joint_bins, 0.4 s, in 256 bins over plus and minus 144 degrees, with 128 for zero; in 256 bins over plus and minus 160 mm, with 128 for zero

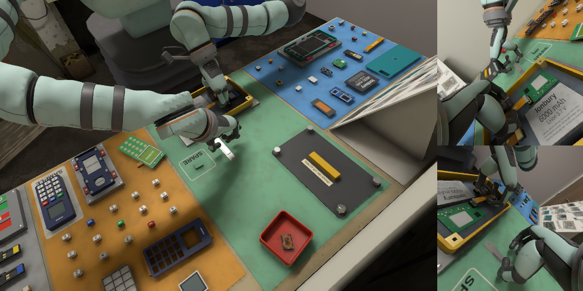R joints 78 48 -90 94 117 -40 -33, 460 -56 17, 0 0 -100, 0 100 0, 11, tips 14 23 90, 15 56 92, 5 36 62. L joints 51 22 -73 123 65 -141 148, 347 2 24, 0 0 -100, -100 -5 0, 1, tips 14 -27 91, 16 -45 92, 5 -36 58. Torso joints 240. Base. Camera 771 -242 500, -53 28 -80, 57 82 -9

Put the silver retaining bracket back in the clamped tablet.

128 128 128 128 128 128 128 35 128 128 128 128 128 128 128 128 128 128 128 128 127 127 129 128 0 128 128 128 128 128 128 128 128 128 128 128 128 128
